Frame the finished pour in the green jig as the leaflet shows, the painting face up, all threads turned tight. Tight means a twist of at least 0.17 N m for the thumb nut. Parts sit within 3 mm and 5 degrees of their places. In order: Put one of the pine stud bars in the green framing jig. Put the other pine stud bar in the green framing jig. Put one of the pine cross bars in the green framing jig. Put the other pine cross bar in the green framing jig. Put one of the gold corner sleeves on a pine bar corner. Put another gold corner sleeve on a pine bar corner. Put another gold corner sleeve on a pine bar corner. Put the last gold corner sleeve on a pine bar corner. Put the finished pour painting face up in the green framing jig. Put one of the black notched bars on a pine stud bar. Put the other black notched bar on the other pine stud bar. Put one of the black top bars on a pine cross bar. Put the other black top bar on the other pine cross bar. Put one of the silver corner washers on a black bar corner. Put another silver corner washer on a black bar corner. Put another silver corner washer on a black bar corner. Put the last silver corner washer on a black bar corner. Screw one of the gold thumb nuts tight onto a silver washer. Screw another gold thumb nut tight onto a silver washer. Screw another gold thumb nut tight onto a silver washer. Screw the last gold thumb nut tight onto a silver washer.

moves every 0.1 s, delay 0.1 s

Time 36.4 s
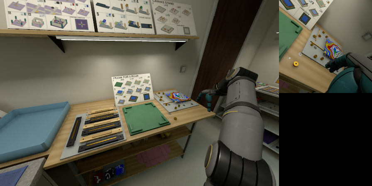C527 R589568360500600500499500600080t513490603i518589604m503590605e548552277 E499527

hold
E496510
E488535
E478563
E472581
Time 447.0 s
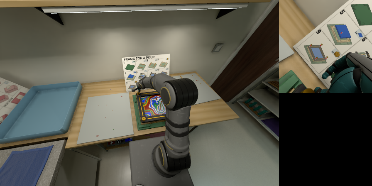C548 R499641388500600504475496597009t512527603i513562605m505537562e529550301 E491549

R496501484500492500500t499488502
R491500486500492501500t501488502
R488500490500492501500t504489502
R485500494500492501500t506493501
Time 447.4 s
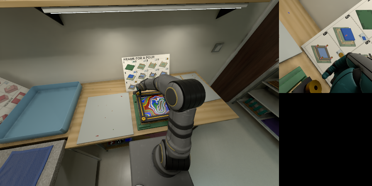C548 R497641383499600504465496594022t506515604i513562605m505537562e533549299 E491549

R484500500500493501500t508497501
R485500505500493500500
R488500510500493500500t505504500
R492500513499492500500t504507500
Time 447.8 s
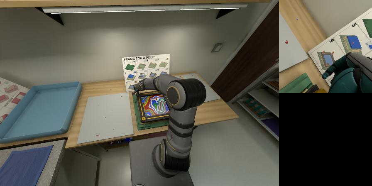C548 R493641384499600503459496591028t513508605i513562605m505537562e534550301 E491549

R498500516500492500500t502509499
R505500516500492501500t499511499
R511500512500493501500t497511499
R517500507500493501500t494509499
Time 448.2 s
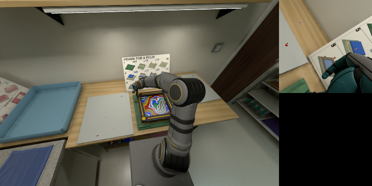C548 R492641388499600503450497587018t521518604i513562605m505537562e539553306 E491549

R518500500500492500500t492504500
R516500493500492500500t490498500
R511501487500492500500t491493501
R506501484500492500500t493490501
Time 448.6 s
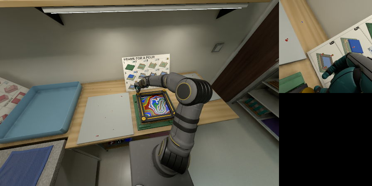C548 R497641387499600503444497582008t511528602i513562605m505537562e545554306 E491549

R500501483500492501500t497487502
R495500485500492501500t500487502
R490500488500492501500t503489502
R486500492500492500500t506493501
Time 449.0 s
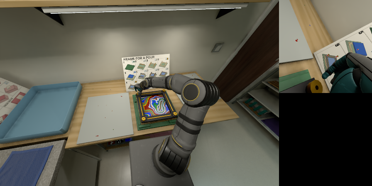C548 R496641383498600503436496577022t505514604i513562605m505537562e549554305 E491549

R485500496500492500500t508497501
R485500502500493500500t507502500
R487499507500493500500t506505500
R489499512500493500500t505508500
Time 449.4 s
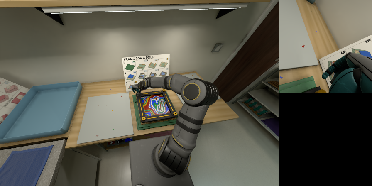C548 R492641382498600503431497572029t512507605i513562605m505537562e550556306 E491549

R494499515500492500500t502511500
R502500517500492500500t499512499
R510500515500492501500t496512499
R517500512500493501500t494508499
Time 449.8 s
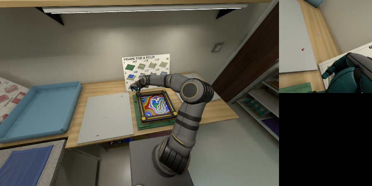C548 R490641387498600502424497565017t520519604i513562605m505537562e552561312 E491549

R517500508500494500500t492503500
R513501504500496500500t492497500
Rt493494501
Rt497494500
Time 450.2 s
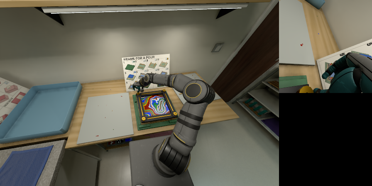C548 R494641388498600502421497561014t512522604i513562605m505537562e556563313 E491549

Rt500495500
Rt502496500
hold
R500499500
R501499498t501499501
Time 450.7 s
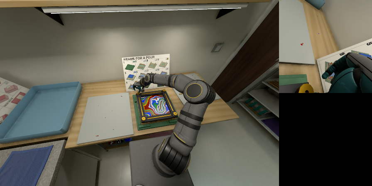C548 R494641388497600502421497561019t512518604i513562605m505537562e556564313 E491549

R503499493500498500500
R505500488500496500500
R505500485500494500500
R503500484500493500500
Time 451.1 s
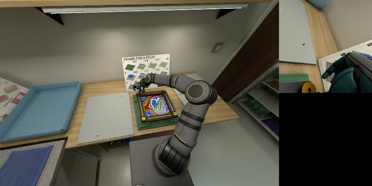C548 R495641386498600502420497559017t510519604i513562605m505537562e558563312 E491549

R499500484500493500500t504497500
R495500485499493500500t506497500
R490500487499493500500
R487500490499493500500t507501500
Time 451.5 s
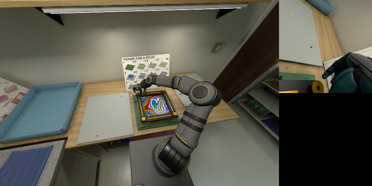C548 R495641382497600502415497553023t510513604i513562605m505537562e560563310 E491549

R485500495500493500500t506504500
R484499500500493501500t505506500
R485499506500493501500t502507500
R489499511500493500500t499506500
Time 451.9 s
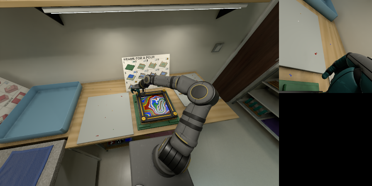C548 R491641380497600502411497546022t518514605i513562605m505537562e560564312 E491549

R495500515500493500500t497505500
R502500516500493500500t496503500
R509501514500493500500t494501500
R514501509500493500500t493499500
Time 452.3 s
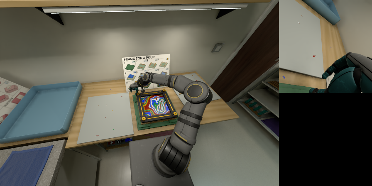C548 R489641384497600501408497539015t519522604i513562605m505537562e559568316 E491549

R517501502500493500500t492496500
R517500497500493500500t493493500
R515500491500493500500t495490500
R510500487500493500500t499489501
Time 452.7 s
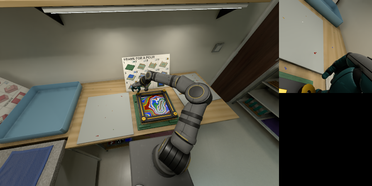C548 R494641385497600501405497531014t509523603i513562605m505537562e563572316 E491549

R505500485500494500500t501490501
R500500485500494500500t504493501
R496500486500494500500t505497501
R492500488500493500500t505500500
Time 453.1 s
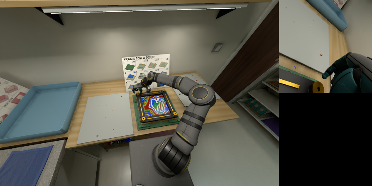C548 R495641381497600501403497525024t509512604i513562605m505537562e565572315 E491549

R489500492499493500500t504502500
R486500496499493500500t504505500
R485500502500493500500t502506500
R486500507500493500500t501508500
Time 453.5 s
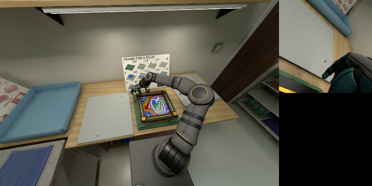C548 R491641378497600500402497518027t515510605i513562605m505537562e564572316 E491549

R490500512500493501500t499510500
R495500516500493500500t496510499
R503500517500493500500t493508499e497517512
R510501515500493500500t492503499
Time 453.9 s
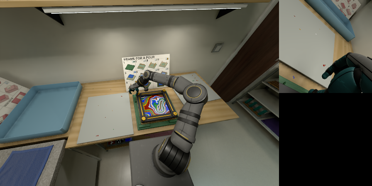C548 R488641382497600500400497509014t518522604i513562605m505537562e561577321 E491549

R516501510500493500500t492499500
R519501506500493500500t494496500
R519501504500494499500t496493501
R518500501500494498500t499491501
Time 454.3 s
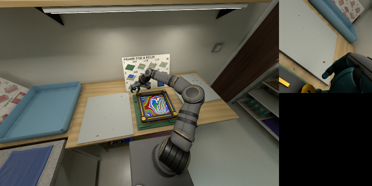C548 R492641384497600500400497502011t510525603i513562605m505537562e562580322 E491549

R516499493500493497500t501492501
R512498486500494497500t503496501
R508499486500495498500t503499500
hold
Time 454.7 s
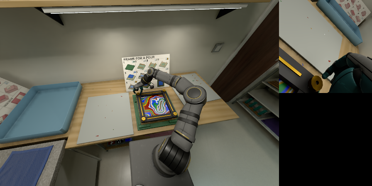C548 R497641381500600500400500495020t511516604i513562605m505537562e564579321 E491549

hold
R501500499500500500500t501500500
hold
hold
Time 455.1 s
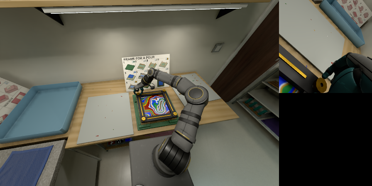C548 R498641380500600500400500494019t513517604i513562605m505537562e565579320 E491549

R500499500
R497500500500500502500
R493500499500500504500
R491500496
R491500492
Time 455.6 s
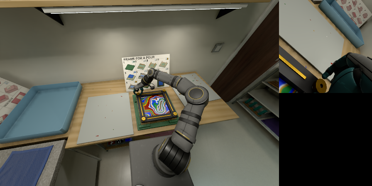C548 R497641380498600500400498494019t513517604i513562605m505537562e565580320 E491549

R490500489
R487500490t500503500
R484500494
R482499499t501507500
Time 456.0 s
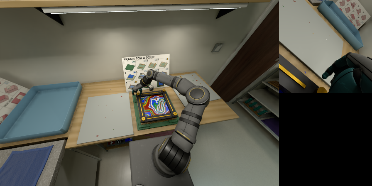C548 R493641377497600500400497494025t513511605i513562605m505537562e565579320 E491549

R482500507t500509500
R484500514t498510499
R487500519t495508499
R492500520500500499500t494504499
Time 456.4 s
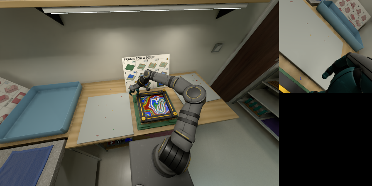C548 R488641379497600500400497494016t517520604i513562605m505537562e561580323 E491549

R503500519t497499500
R515500517500500498500t500496500
R525500510
R528500501500500498500
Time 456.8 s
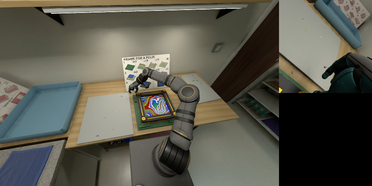C548 R488641384498600499400498494016t512520604i513562605m505537562e558582325 E491549

R525499489
R520498482
R512499484500500499500
R506499490
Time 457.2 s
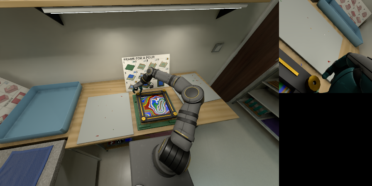C548 R496641383499600500400499494019t513517604i513562605m505537562e563580322 E491549

hold
hold
hold
R500491501
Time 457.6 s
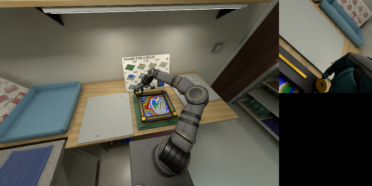C548 R497641380500600500400500494019t513517604i513562605m505537562e564579320 E491549

R500484501
R500484501
R500490500
hold
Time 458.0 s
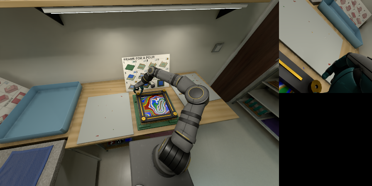C548 R497637381500600500400500494019t513517604i513562605m505537562e564577320 E491549

hold
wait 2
Rt500497501i500504501m500500503
Rt500488502i502513502m499503519
Rt500479501i504521501m499523537
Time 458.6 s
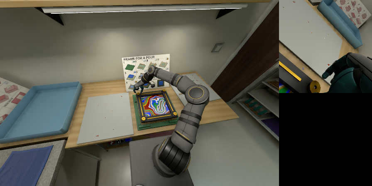C548 R497636380500600499400500494024t513514605i513566606m505536567e564577319 E491549

Rt500476498i505520499m499544538
Rt500482497i506516497m501548525
Rm501532508
Rm501518500
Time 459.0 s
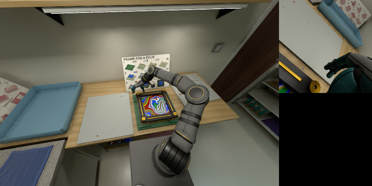C548 R497636380500600499400500494080t513491604i519586605m505582606e564577319 E491549

hold
hold
R500504500t500505501i500498500m500498500
R500509500t500512501i500492500m500491500
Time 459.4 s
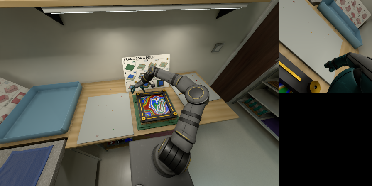C548 R497637380500600500400500494080t512490603i520587605m505589605e564577320 E491549

R500513500t500516501i500488500m500487500
R500513500t500514500m500488500e503508503
R500510500t500512500i500491499m500488500
Rt500513500i500489500m500488500
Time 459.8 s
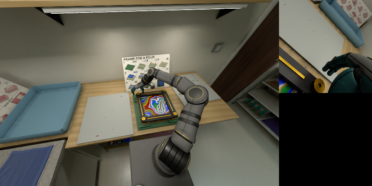C548 R497640380500600499400500494058t513505604i520576605m505577605e564578320 E491549

Rt500507500i500487500m500488500
R501500500t500505500i500494500m500493500
Rt500503500i500495500m500495500
Rt500501500i500499500m500499500
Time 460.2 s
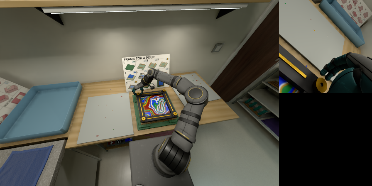C548 R497641380500600499400500494037t513514604i520564605m505564605e565580321 E491549

Rt501508499i500496500m500497499
Rt500503500i500496500m500496500
R500499500t500508500i500491500m500490500
Rt500509500i500489500m500489500
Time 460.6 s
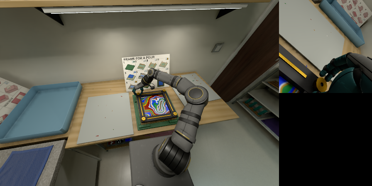C548 R497641380500600499400500494027t513520604i520559605m505559605e565579320 E491549

Rt500502500i500499500m500499500
Rt501509498i499496499m500498499
Rt502517494i498493497m500495497
Rt502522492i498490496m500491496
Rt502520493i499490497
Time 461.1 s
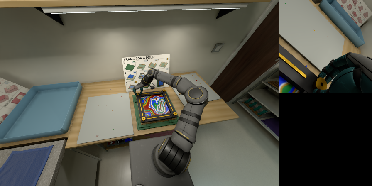C548 R497641380500600499400500494018t513524604i520555605m505555605e565579320 E491549

Rt502520493i499488497m500491497
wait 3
R500499500500502500500
R500499500500516500500
R500499500500532500500
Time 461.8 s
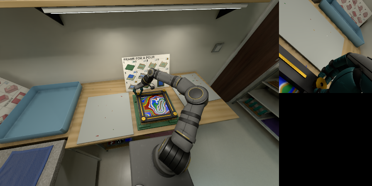C548 R497641380500600499400500495016t513525604i520554605m505554605e565579320 E491549

R500499500500545499500
R500500500501550500500t503518494i498491497m500494498
R500500500501552500500t503515496i498493498m500496499
R500501500500552500500t504516495m500495498
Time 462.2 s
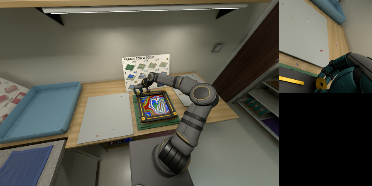C548 R497641381500600500409501541016t511525604i520554605m505553604e564569313 E491549

R500501500500553500500t504515496m499496498
R500501500500552500500t504517494i499492497m499494497
R500500500501551500500t505519493i499491497e426470470
R500499500501549500500t506521492i499490496m500492497
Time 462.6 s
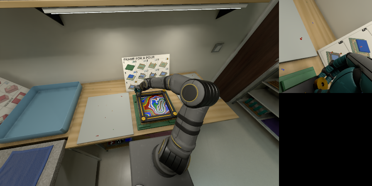C548 R497642380501600499446501584016t511525604i520554605m505554604e547553304 E491549

R500498501501549500500
R500498501501550500500t506520493e454497487
R500498502501551500500i498489497
R500498502502553499500
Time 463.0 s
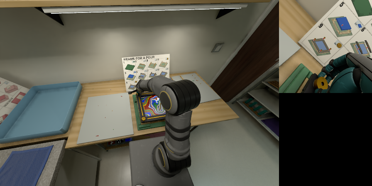C548 R497641380499600498498502600016t511526604i521554605m505554604e527548296 E491549

R500498502501553498500
R500499502501553498500
R501499502500553498500t508520493
R501499501500554498500
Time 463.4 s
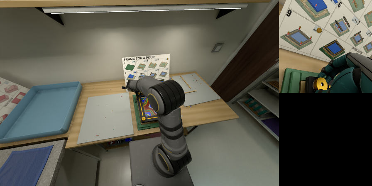C548 R497641381499600500559501581015t509525604i521553605m505554604e517552300 E491549

R501499501500554499500t510521493
R501499501500553499500
R500499500500541499500t512522492
R500499500499525499500
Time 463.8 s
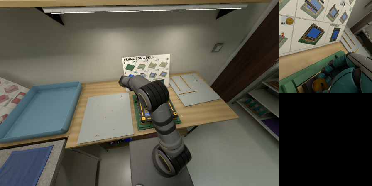C548 R498641381499600501593501537015t507525604i521552605m505554605e510559307 E491549

R500499500499512499500
Rt515521492m499490496
hold
hold
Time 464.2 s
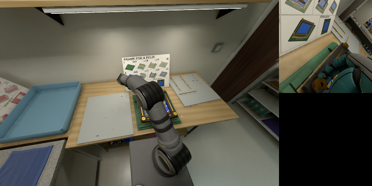C548 R497641380500600500596500527015t507526604i521553605m505555605e508561309 E491549

R501499501500502500500t511514496i498494498m500494498
R501499501500503500500t502503500i499498500m500499500
Rt499499500i499500500m501501500
Rt500498500i500501500m501502500
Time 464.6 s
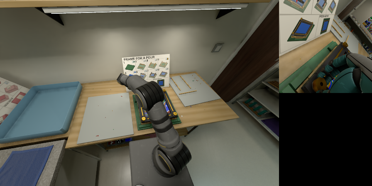C548 R497641380500600500597500526016t507525604i521554605m505555605e508561309 E491549

Rt501498500i500502500m500502500
R500498500t502498500i500502500m500503500
R501487500499499500500t503493500i500507500m500507500
R500474499500498500500t505487500i500512500m500512500
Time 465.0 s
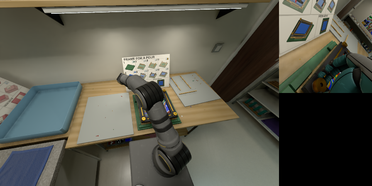C548 R497641380500600500597500525022t507522604i521556605m505558605e508562309 E491549

R497458494500498500500t504486500i499514500m500513500
R492448486t503490500m500508500
R484447475
R478452466t501498501
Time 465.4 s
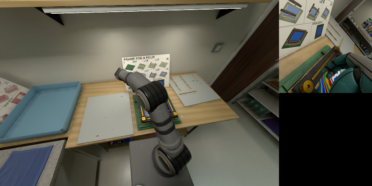C548 R495626377500600500596500527049t511508604i520570605m505570605e510556303 E491549

R477462464
R479471468
R486482479
R493490489
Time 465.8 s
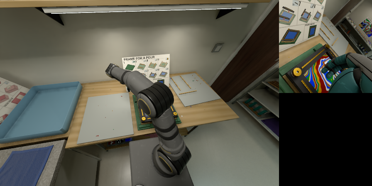C548 R488615367500600500596500527050t512507605i520571605m505570605e511552297 E491549

hold
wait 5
R502500501
hold
hold
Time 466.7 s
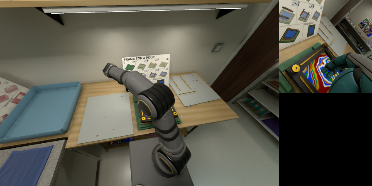C548 R487614366500600500596500527050t512508605i520571605m505570605e511552296 E491549

hold
hold
hold
hold
